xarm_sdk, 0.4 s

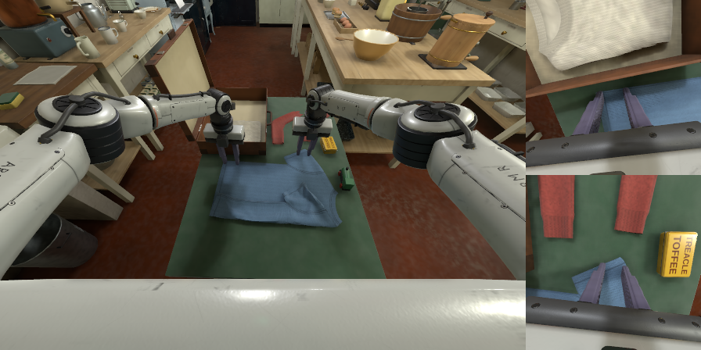R 644 -172 15, 9 -1 -100, -9 -100 0, 32. L 595 128 16, 0 0 -100, -9 -100 0, 40. Base. Head 0 55. Camera 141 0 562, 57 0 -82, 0 -100 0
right.set_servo_cartesian([643.8, -171.6, 15.0, -180.0, -5.0, -5.1])
right.set_gripper_position(216)
left.set_servo_cartesian([595.5, 128.3, 15.5, 179.9, 0.1, -5.1])
left.set_gripper_position(264)
base.move(0.0, 0.0, 0.0)
head.move(0.0, 55.0)

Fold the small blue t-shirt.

right.set_servo_cartesian([643.8, -171.6, 12.1, -180.0, -5.0, -5.2])
right.set_gripper_position(183)
left.set_servo_cartesian([595.4, 128.4, 11.6, 179.9, 0.0, -5.1])
left.set_gripper_position(231)
base.move(-0.1, 0.0, 0.0)
